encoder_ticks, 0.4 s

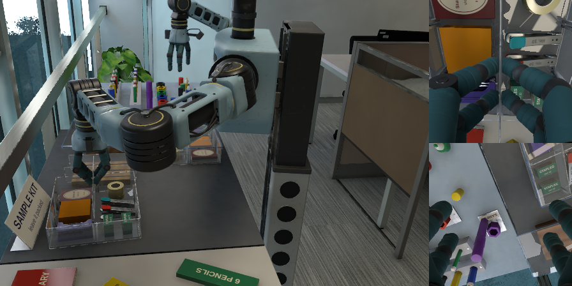R joints 118 107 -89 135 105 -115 -49, 271 -389 1061, 0 0 -100, 17 98 0, 90, tips 19 -53 131, 19 53 131, -19 53 131, -19 -53 131. L joints 77 63 -81 119 -97 90 -108, 414 231 920, 0 0 -100, -96 -29 0, 0, tips 19 6 131, 19 -7 131, -19 -7 131, -19 6 131. Torso joints 683. Base. Camera 84 1127 1451, 3 -91 -42, -100 -5 4
3387,3265,1037,3585,3242,738,1495,90,19,-53,131,19,53,131,-19,53,131,-19,-53,131,2921,2762,1130,3403,948,3078,824,0,19,6,131,19,-7,131,-19,-7,131,-19,6,131,683,0,0,2048

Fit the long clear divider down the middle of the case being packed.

3387,3265,1038,3586,3242,738,1495,90,19,-53,131,19,53,131,-19,53,131,-19,-54,131,2912,2763,1123,3404,939,3067,818,0,19,-4,126,19,10,122,-19,7,123,-19,-9,123,683,0,0,2048
